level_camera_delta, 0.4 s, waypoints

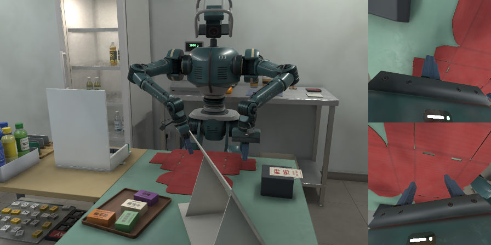R 17 492 1350, 28 96 -3, -19 8 98, 71. L 248 486 1224, -1 100 -1, -97 -1 22, 0. Base. Camera 559, 0 26 96, 100 1 0

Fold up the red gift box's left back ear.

R501493535511545483508 L500501499501500500501 B500500500
